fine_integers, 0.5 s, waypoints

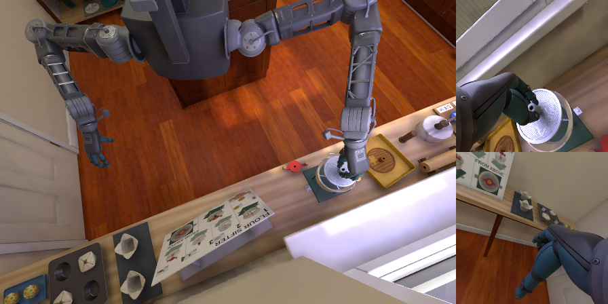R 370 -367 142, 0 0 -100, 100 0 0, 96, tips 15 -12 123, 21 106 124, 4 106 125, -13 107 122. L 444 581 180, -2 1 -100, -92 -39 2, 13, tips 15 -31 124, 24 -58 125, 6 -60 125, -10 -43 56. Base. Camera 665 244 943, -35 -10 -93, -4 99 -9
37048,-36650,14184,22221,22200,9,9600,1495,-1204,12306,2110,10565,12424,395,10633,12532,-1254,10669,12163,44431,58102,18038,26114,-17363,-303,1310,1468,-3083,12448,2404,-5751,12541,632,-6034,12501,-999,-4293,5554,0,0,0

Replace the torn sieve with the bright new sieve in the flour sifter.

37060,-36651,14200,22224,22200,18,9600,1492,-1200,12307,2112,10562,12425,393,10631,12533,-1256,10666,12164,44386,58037,9887,26122,-17361,-303,40,1763,-4585,12046,2205,-4854,12241,579,-5431,12310,-995,-4208,5617,-12,-6,-1
